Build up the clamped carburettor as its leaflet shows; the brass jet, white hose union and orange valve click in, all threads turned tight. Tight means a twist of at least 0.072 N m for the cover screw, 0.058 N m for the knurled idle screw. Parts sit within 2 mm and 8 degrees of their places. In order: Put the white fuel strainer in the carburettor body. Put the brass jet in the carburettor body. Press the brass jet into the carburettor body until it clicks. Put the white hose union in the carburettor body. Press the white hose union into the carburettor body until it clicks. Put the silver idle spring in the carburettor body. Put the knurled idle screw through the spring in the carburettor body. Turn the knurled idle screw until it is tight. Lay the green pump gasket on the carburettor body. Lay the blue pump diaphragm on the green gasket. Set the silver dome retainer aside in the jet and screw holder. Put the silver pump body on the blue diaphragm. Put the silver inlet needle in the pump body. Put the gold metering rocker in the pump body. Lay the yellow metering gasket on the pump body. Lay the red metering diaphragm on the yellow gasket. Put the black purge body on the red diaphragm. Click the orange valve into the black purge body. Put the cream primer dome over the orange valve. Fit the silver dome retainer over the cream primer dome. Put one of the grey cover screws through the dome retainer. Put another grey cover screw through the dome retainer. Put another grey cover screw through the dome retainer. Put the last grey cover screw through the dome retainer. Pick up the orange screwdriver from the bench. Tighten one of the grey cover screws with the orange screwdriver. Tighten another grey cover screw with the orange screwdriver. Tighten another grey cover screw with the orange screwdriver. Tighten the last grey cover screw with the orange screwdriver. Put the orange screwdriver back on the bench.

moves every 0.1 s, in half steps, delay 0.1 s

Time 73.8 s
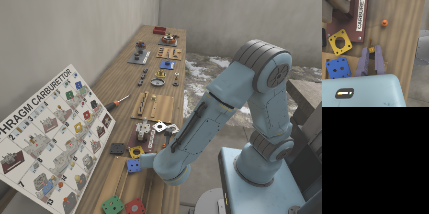C537 R507645360487571569598500518015e557543347

R500500500500500500495
hold
hold
R503488488
R505474479
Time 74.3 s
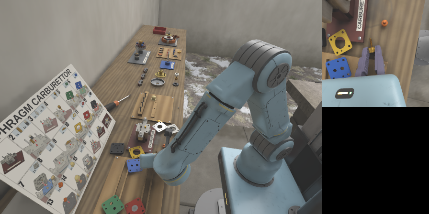C537 R507645360487571569598500518014e557543347

R502468484496500499500
R498468500490502498500
R494470515478508497500
R491474529466510496500
R486476540454514495500
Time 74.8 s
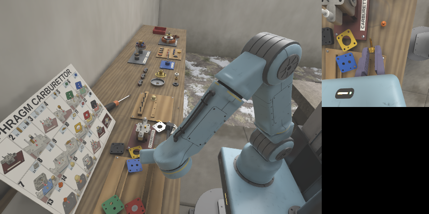C537 R507638359490577564599500516014e562538351

R485476544446516495500
R485474546441516496500
R482472547441516498500
R480472547442518500500
R479470544442518502500
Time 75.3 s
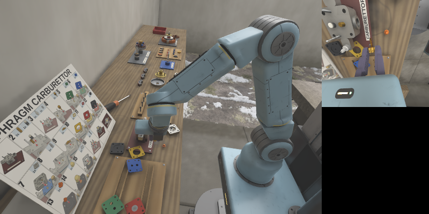C537 R503631371500598521600500502014e569533371

R480468547439518503500
R481470545441516504500
R478468546441516506500
R478468546442516508500
R479468544444516509500
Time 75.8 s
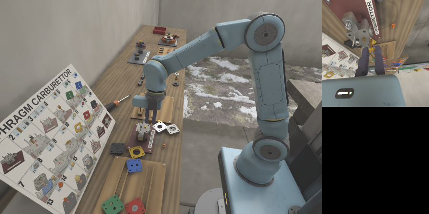C537 R498622383496594467599500485014e571534389

R479472544448516510500
R483484535458512510500
R487500526471510509500
R493518513484506504500
R499528504
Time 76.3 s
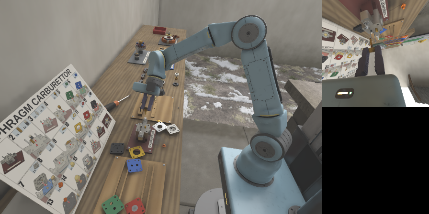C537 R493617393481572433596500473014e570539406

R500522500
hold
hold
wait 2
R501502502
R503504503
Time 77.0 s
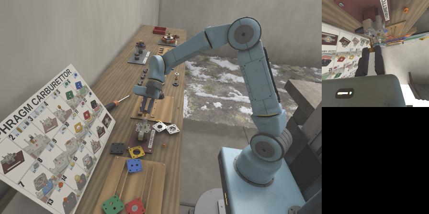C537 R493621394481570432596500472014e569541408

R502506500
R500506500
R500506500
R502506500
R500508500
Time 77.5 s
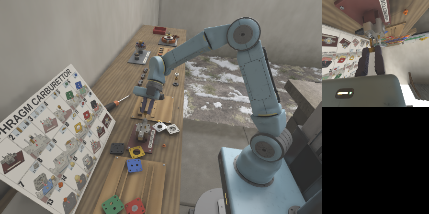C537 R493622394481570432596499472014e568542409

R500510500
R500512500
R500512500502502500500
R500512500
R500508500500500500500
